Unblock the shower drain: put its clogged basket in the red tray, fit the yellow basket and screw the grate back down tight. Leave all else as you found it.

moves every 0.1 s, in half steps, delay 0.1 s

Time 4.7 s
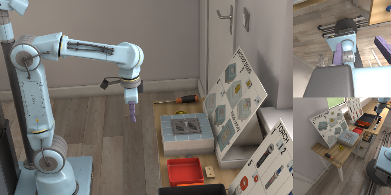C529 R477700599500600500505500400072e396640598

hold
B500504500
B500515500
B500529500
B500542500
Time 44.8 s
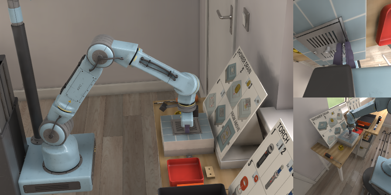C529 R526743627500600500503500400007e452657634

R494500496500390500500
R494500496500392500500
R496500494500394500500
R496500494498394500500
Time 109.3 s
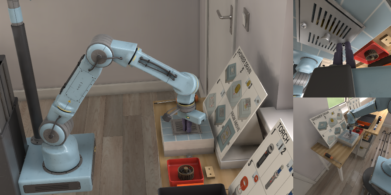C529 R525743627500600501567500425007e452657634

R504502502500606502500
R504502500500610500500
R504502500500610500500
R504502498500610502500
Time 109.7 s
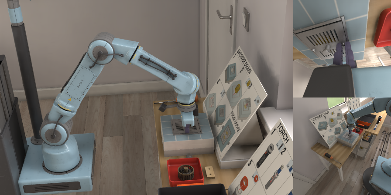C529 R526743627501600500490500400007e453657640

R504502498500610502500
R504502498500610500500e510508535
R504502498500612500500
R502502496500614500500
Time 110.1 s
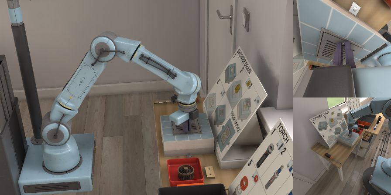C529 R527743626500600500419500441007e455658646

R502502496500612500500
R500502496502610500500
R500502496502612500500
R500502496500610500500
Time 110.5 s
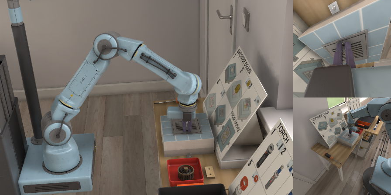C529 R527743626500600500403500523007e456660653

R498502498500612500500
R498502498500612500500
R498502498500610500500
R496502500500610500500
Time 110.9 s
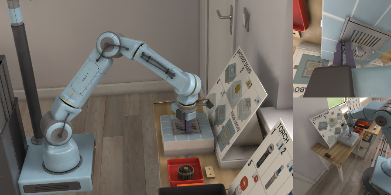C529 R527743625500600500453500589007e459664661

R496502500500614500500e517528551
R496502502500612500500
R496502502500610500500
R498502504500604500500
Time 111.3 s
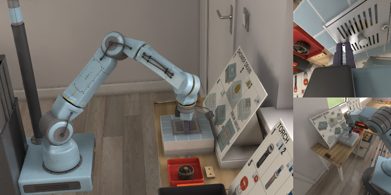C529 R526743625500600500537500593007e462669671

R498504504500590500500e524546545
R500504504500564500500e524548541
R500504502500530500500
hold
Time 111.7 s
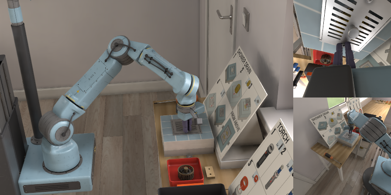C529 R525742625500600500582500558007e467678681

hold
R498502500500500500511
R494502498500494500500
R496502496500466500500
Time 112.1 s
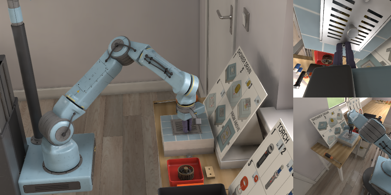C529 R525743625500600500582500557011e467679682

R500500494500434502500
R504500494500408500500
R506500496500394500500
R508498498500390500500
